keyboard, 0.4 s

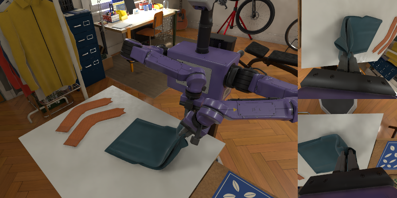R 156 609 639, -8 99 -11, 85 1 -53, 11. L 115 595 532, -37 87 33, -76 -48 44, 8. Base. Camera 1567, -3 60 80, 100 5 0

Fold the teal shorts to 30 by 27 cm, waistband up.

R> a26 r16 w14 q1 x5 L> a30 r25 w16 k5 q1 l7 x2
